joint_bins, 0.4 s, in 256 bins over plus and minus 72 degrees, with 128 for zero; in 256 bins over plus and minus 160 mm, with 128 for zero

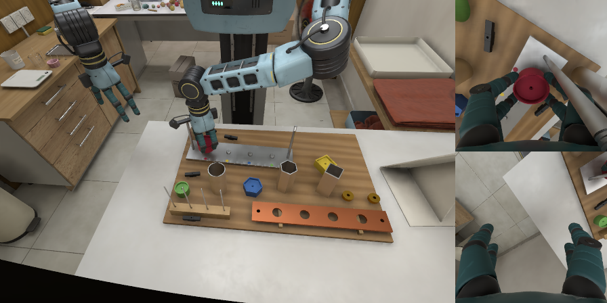R joints 72 90 -85 133 82 -81 -17, 336 -330 193, 0 0 -100, 50 87 0, 112, tips 19 -66 131, 19 66 131, -19 66 131, -19 -66 131. L joints 72 1 -107 90 -109 74 -55, 334 -76 64, -1 1 -100, -86 -51 0, 36, tips 19 26 131, 19 -26 131, -19 -26 131, -19 27 131. Torso joints 784. Base. Camera 816 97 608, -63 -14 -76, -16 99 -4

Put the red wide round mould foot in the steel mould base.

128 128 128 128 128 128 128 255 128 128 128 128 128 128 128 128 128 128 128 128 128 128 128 128 128 128 128 49 128 128 128 128 128 128 128 128 128 128 128 128 128 128 128 128
